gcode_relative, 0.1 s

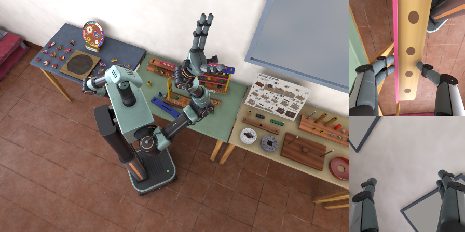R 320 -258 2086, 22 -31 93, 15 95 28, 126, tips 0 -75 146, 12 74 147, -12 74 147. L -33 391 775, -5 0 -100, -78 -63 4, 43, tips 0 29 144, 12 -31 147, -12 -31 146. Base. Camera 61 -634 2553, 15 41 -90, 92 -39 -3

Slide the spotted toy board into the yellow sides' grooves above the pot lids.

T2 G91 G1 X9.1 Y-4.6 Z4.0 A0.0 B0.0 C-4.2 S28.5
